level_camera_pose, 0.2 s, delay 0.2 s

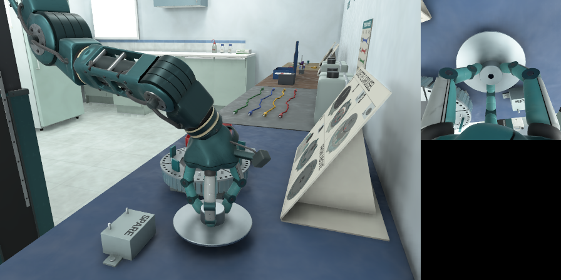R 2 300 483, 0 100 0, -89 0 -45, 36, tips 0 -27 152, 24 14 152, -21 12 152. Camera 350, 0 33 95, 100 0 0
R500575371500600500411500455036t500500500i500500500m500500500

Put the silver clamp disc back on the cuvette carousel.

R500552380500600500418500443021t500529485i464478475m534481476
